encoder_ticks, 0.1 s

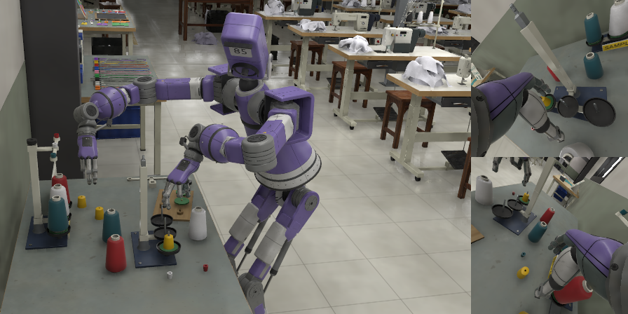R joints 110 41 -91 66 118 -59 -57, 611 -181 166, 1 -1 -100, 32 95 0, 88, tips 15 -4 124, 24 98 125, 6 98 125, -10 40 66. L joints 113 45 -100 135 46 -98 112, 432 135 171, -2 1 -100, -93 -37 1, 89, tips 15 5 124, 24 -99 125, 7 -98 125, -10 -40 65. Torso joints 425. Base. Camera 1189 1596 985, -52 -77 -37, -84 53 6
3301,2518,1007,2797,3391,1376,1401,88,15,-4,124,24,98,125,6,98,125,-10,40,66,3337,2561,909,3580,2575,937,3321,89,15,5,124,24,-99,125,7,-98,125,-10,-40,65,425,0,0,2048

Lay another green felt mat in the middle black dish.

3301,2517,1007,2795,3391,1375,1400,88,15,-5,124,24,99,125,6,98,125,-10,40,66,3376,2533,943,3661,2628,914,3298,89,15,6,124,24,-99,125,7,-99,125,-10,-40,65,424,0,0,2048
